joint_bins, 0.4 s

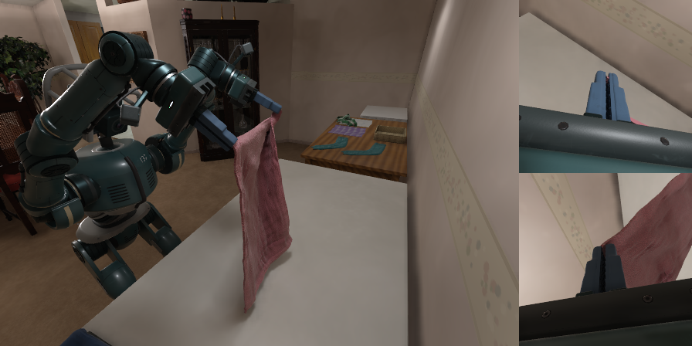R joints 133 6 -101 26 -66 78 -73, 648 -102 1284, 69 27 -68, -70 -1 -71, 3. L joints 135 6 -100 46 73 -89 58, 626 143 1295, 78 38 -51, 44 -90 0, 3. Torso joints 260. Base. Camera 894 -419 1422, -44 77 -46, 87 49 -2

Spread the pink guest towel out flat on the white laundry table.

127 126 128 123 128 129 125 14 127 127 128 126 128 129 127 0 128 131 128 128
